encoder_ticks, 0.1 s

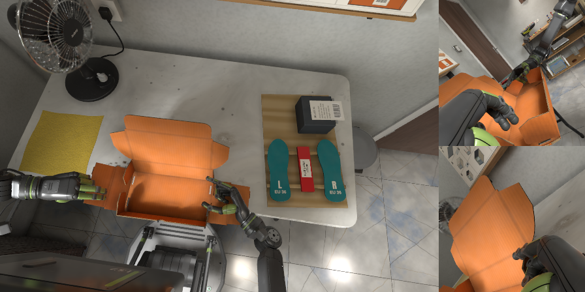R joints -28 24 -2 93 131 -54 -39, 278 -143 65, 0 100 -9, 100 1 8, 36, tips 23 22 125, 18 102 125, 6 43 74, -10 41 65, -21 39 59. L joints 58 81 -118 118 0 28 34, 228 190 89, 8 -47 -88, -17 86 -48, 46, tips 15 -16 124, 23 -77 125, 6 -77 125, -10 -41 66, -22 -39 60. Torso joints 455. Base. Camera 173 -187 809, 35 4 -94, 14 -99 1
1730,2320,2024,3101,3542,1435,1605,36,23,22,125,18,102,125,6,43,74,-10,41,65,-21,39,59,2713,2969,704,3390,2050,2365,2439,46,15,-16,124,23,-77,125,6,-77,125,-10,-41,66,-22,-39,60,455,0,0,2048

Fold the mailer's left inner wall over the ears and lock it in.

1732,2313,2023,3086,3541,1430,1596,36,15,23,125,16,102,125,6,43,75,-10,41,65,-21,39,59,2714,2969,704,3391,2049,2365,2441,46,15,-16,124,23,-77,125,6,-78,125,-10,-41,66,-21,-39,60,455,0,0,2048
